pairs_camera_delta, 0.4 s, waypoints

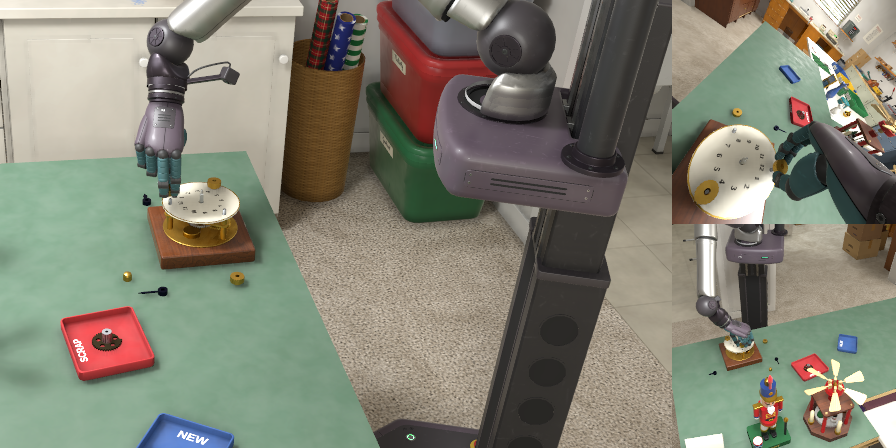R -275 -63 1652, -11 84 54, 4 54 -84, 14, tips 14 31 124, 23 59 125, 7 61 125, -10 43 56, -22 42 51. Base. Camera 977, 11 -84 -54

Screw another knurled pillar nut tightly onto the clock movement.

position x=+0 y=+2 z=+3 grip=-14 thumb thumb_x=+1 thumb_y=+17 thumb_z=-5 index index_x=-1 index_y=-7 index_z=-2 middle middle_x=-1 middle_y=-11 middle_z=-5 ring ring_x=+0 ring_y=+0 ring_z=+0 little little_x=+1 little_y=-1 little_z=+1
